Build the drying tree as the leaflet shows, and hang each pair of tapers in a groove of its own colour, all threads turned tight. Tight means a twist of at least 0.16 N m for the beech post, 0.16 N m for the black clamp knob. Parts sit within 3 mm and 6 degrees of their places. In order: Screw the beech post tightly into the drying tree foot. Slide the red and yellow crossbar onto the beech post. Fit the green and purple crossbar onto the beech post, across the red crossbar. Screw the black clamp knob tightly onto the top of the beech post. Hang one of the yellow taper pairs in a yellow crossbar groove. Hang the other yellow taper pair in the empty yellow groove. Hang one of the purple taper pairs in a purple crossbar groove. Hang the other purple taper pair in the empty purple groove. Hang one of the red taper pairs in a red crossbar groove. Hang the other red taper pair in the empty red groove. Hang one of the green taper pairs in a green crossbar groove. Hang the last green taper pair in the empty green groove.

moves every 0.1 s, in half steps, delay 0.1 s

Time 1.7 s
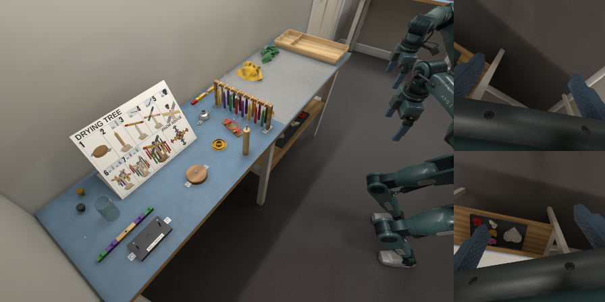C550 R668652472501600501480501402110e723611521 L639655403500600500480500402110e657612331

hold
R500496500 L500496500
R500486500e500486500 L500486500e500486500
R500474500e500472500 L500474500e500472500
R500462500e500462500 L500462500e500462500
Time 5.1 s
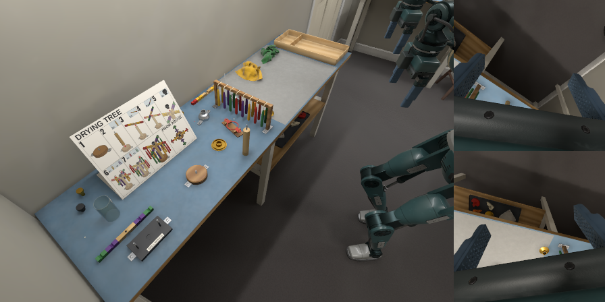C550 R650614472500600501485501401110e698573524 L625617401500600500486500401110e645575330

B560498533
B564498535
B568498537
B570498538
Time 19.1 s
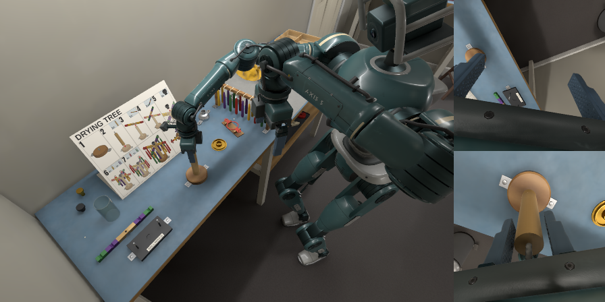C550 R464680392500600500490500599039e512609448 L523617357500600500528500404110e573575302

R500500500500392500500
R500500500500392500500
R500500500500392500500
R500500500500392500500
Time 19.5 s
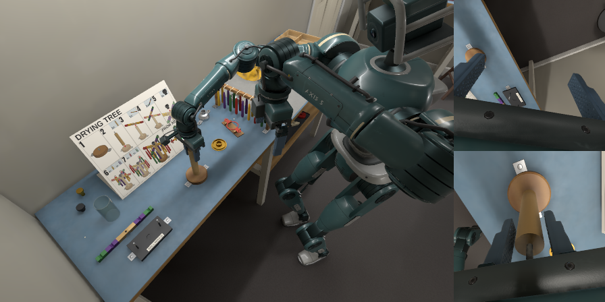C550 R464680392500600500421500561039e512611449 L523617357500600500528500404110e573575302

R500502500500392500500
R500502498500394500500e500498498
R500500500502394500500
R498498500502392500500
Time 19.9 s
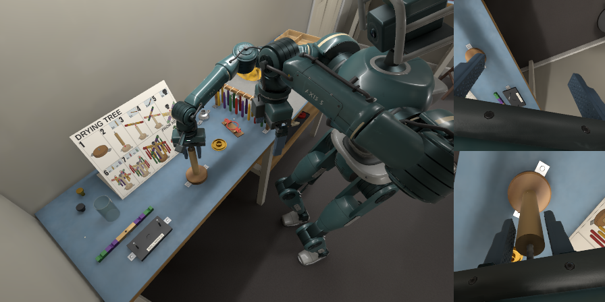C550 R464681392500600500401500486039e511612450 L523617357500600500528500404110e573575302

R500500498500392498500
R500500500500392498500
R500500500500394500500
R500500500500392500500
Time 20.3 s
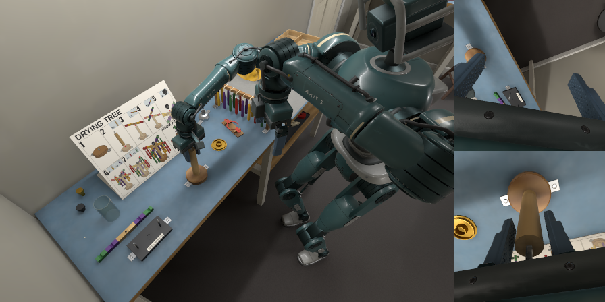C550 R464680392501600500441500419039e511613449 L523617357500600500528500404110e573575302

R500500500500392500500
R500500500500418500500
R500500500500460500500
hold
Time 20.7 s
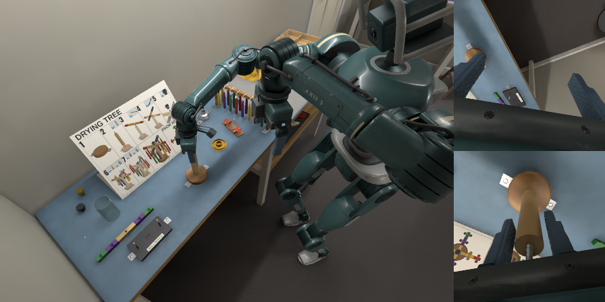C550 R464680392500600500511500401039e511614450 L523617357500600500528500404110e573575302

hold
R500500500500502500461
hold
hold
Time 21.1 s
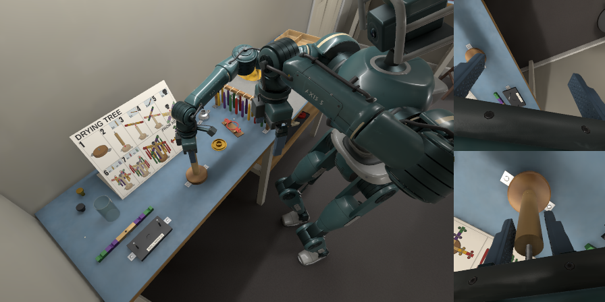C550 R464680392500600500516500401036e511614450 L523617357500600500528500404110e573575302

hold
hold
hold
R500500500500524500500
R500500500500566500500
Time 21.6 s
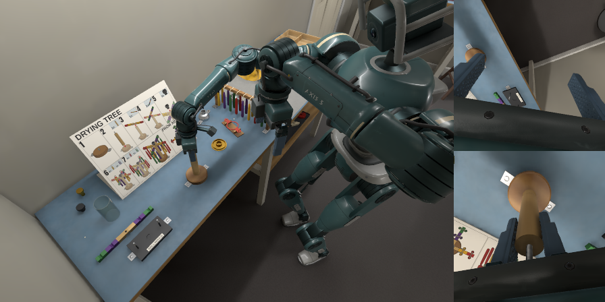C550 R464680392500600500515500401027e511614450 L523617357500600500528500404110e573575302

R500500500500598500500
R500500500500608500500
R500500500500608500500e501492496
R500500500500608500500
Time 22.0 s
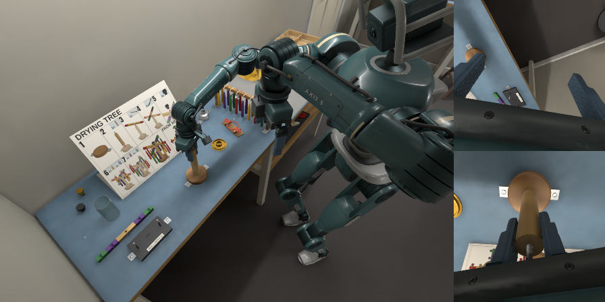C550 R464680392500600500454500411027e511614450 L523617357500600500528500404110e573575302

R500500500500610500500
R500500500500610500500
R500500500500608502500
R500500500500608502500e499490496
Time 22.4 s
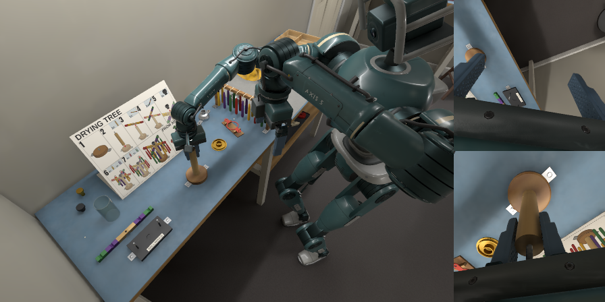C550 R464680392501600500404501472027e511613449 L523617357500600500528500404110e573574302

R500500500500608502500
R500500500500608502500
R500500500500608502500
R500500500500608502500
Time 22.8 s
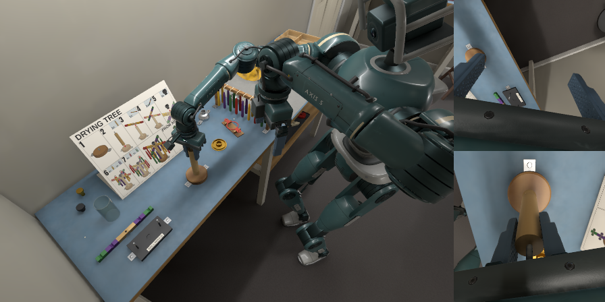C550 R464680392501600500413501550027e512611449 L523617357500600500528500404110e573574302

R500500500500608502500
R500500500500610502500e499488494
R500500500500610502500
R500500500500610502500
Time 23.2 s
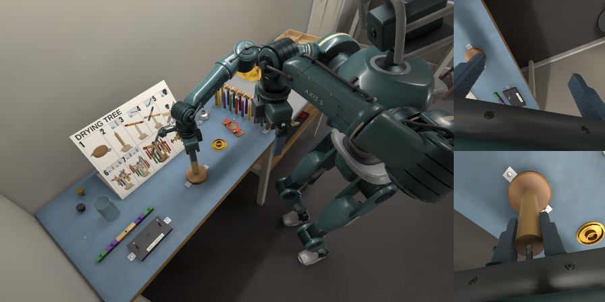C550 R463680392501600500476501597027e512610448 L523617357500600500528500404110e573575302

R500500500502608502500
R500500500502608502500
R500500500500610502500
R500500500500608500500
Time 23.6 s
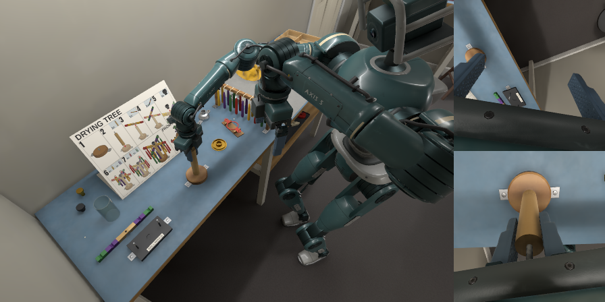C550 R463680392501600500555500584027e512608447 L523617357500600500528500404110e573575302

R500500498502608500500e503488486
R500500498502608500500
R500500500500610500500
R500500500500610500500
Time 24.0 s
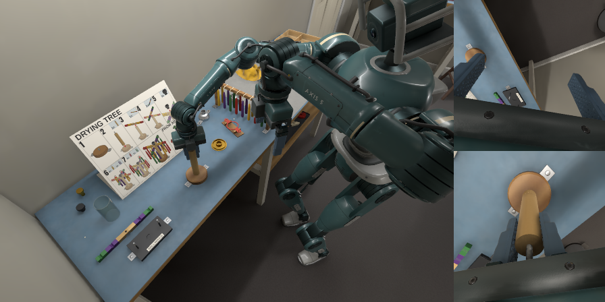C550 R463681392501600500598499519027e513606446 L523617357500600500528500404110e573575302

R500500500500586500500
R500500500500542500500
hold
hold
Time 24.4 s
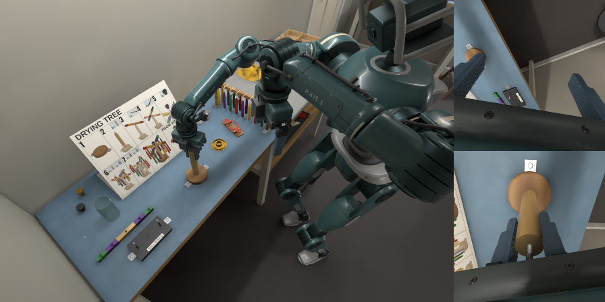C550 R464681392501600500592499461027e513604445 L523617357500600500528500404110e573575302

R500500498500500500512
hold
hold
hold
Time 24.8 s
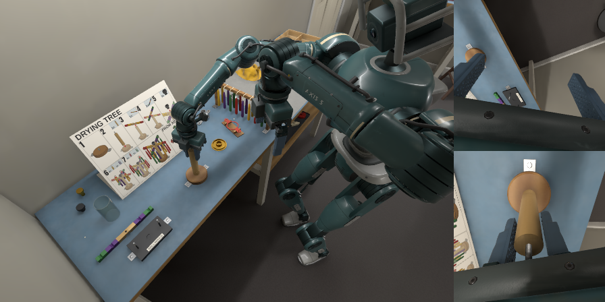C550 R464681392501600500592499460036e513604445 L523617357500600500528500404110e573575302

R500500502500492500500
R500500502500454500500
R500500500502414500500
R500502500502396500500
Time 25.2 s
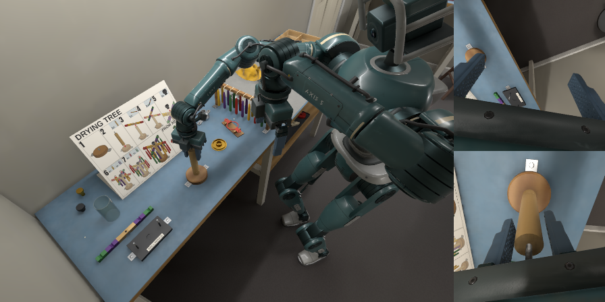C550 R464680392501600500596499474039e513605446 L523617357500600500528500404110e573575302

R500502500500392500500
R500500500500390500500
R500498500500390500500
R500500500500390500500
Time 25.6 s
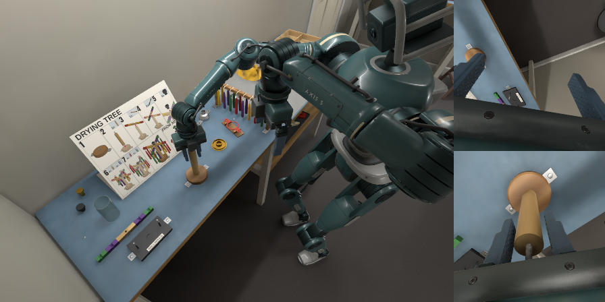C550 R464681392500600500586500550039e512607447 L523617357500600500528500404110e573575302

R500502500500390500500e500502502
R500500500500392500500
R500498500500392500500
R500500500502392500500
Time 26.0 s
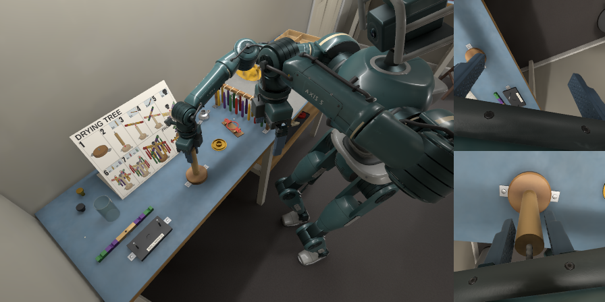C550 R464680392500600500523500597039e512608448 L523617357500600500528500404110e573575302

R498500500502392500500
R500500500500392498500
R500502500500390498500
R500500500500390500500
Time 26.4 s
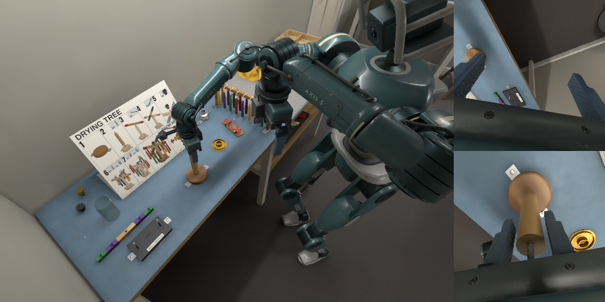C550 R464681392501600500445500583039e512610448 L523617357500600500528500404110e573575302

R500500500500392500500
R500500500500392500500
R500500500500390500500
R500500500500390500500
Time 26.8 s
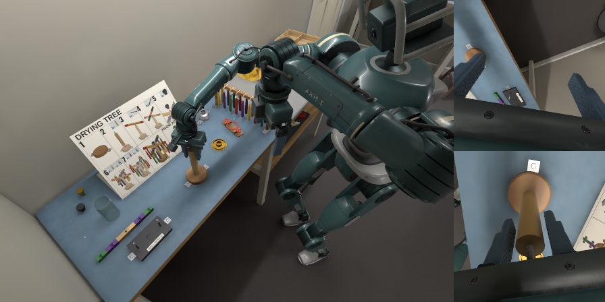C550 R464681392500600500402500517039e511612449 L523617357500600500528500404110e573575302

R500500500500392500500
R500500500500390500500
R500500500502390500500e500498498
R500500500502392498500
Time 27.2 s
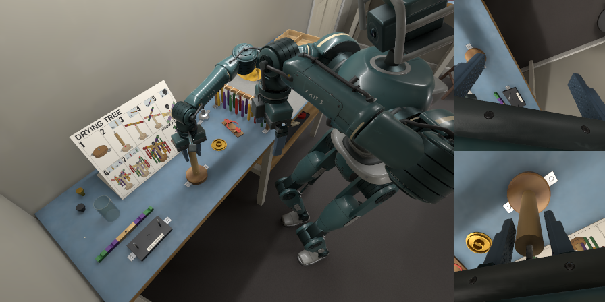C550 R464681392500600500420500440039e511613450 L523617357500600500528500404110e573575302

R500500500500392498500
R500500500500390500500
R500500500500398500500
R500500500500436500500
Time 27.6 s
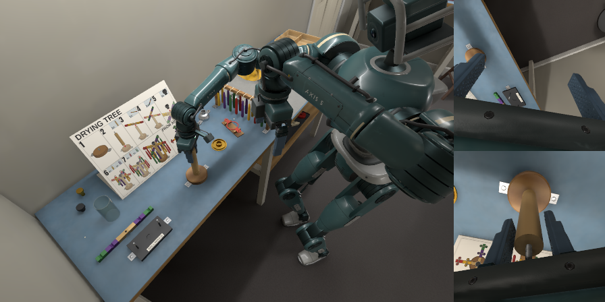C550 R464681392500600500489500401039e511614450 L523617357500600500528500404110e573575302

R500500500500478500500
R500500500
R500500500500500500461
hold
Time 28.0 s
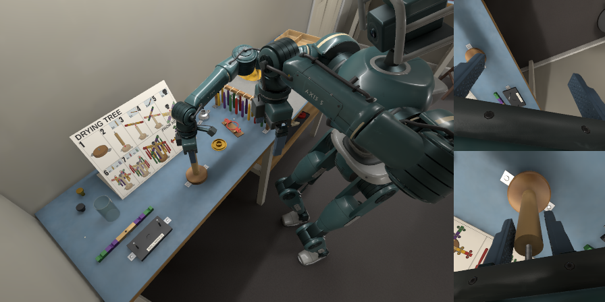C550 R464681392500600500517500402039e511614450 L523617357500600500528500404110e573575302

hold
hold
hold
hold
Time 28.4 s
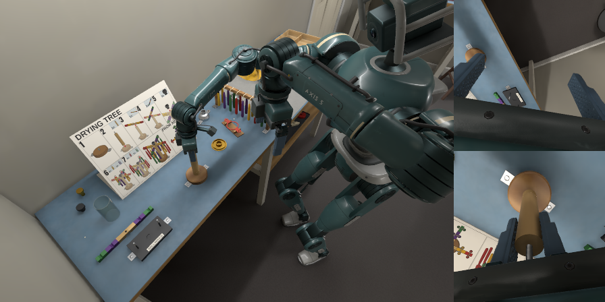C550 R464681392500600500517500402027e511614450 L523617357500600500528500404110e573575302

R500500500500508500500
R500500500500546500500
R500500500500586500500
R500500498500604500500
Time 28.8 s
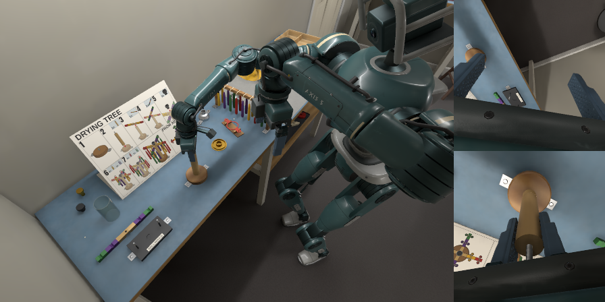C550 R464681392500600500495500400027e511614450 L523617357500600500528500404110e573575302

R500500498500608500500
R500500500500610500500e501492496
R500500500500608500500
R500500500500610502500
